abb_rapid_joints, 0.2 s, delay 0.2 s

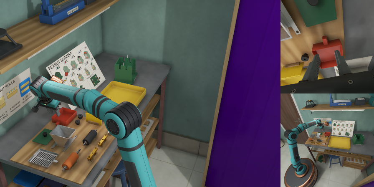R joints -53 15 87 -20 73 78, 578 572 102, 32 -12 -94, 33 94 -1, 36. Base. Camera -824 66 1146, 84 3 -54, 5 -100 2
MoveAbsJ [-53.3,14.8,86.9,-20.2,73.3,77.9], vmax, fine, tool0;
g_MoveTo 35.5;
Set_base [0.0,0.0,0.0];

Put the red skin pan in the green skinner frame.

MoveAbsJ [-53.4,15.2,87.0,-20.2,72.7,78.1], vmax, fine, tool0;
Set_base [0.2,-0.1,0.0];
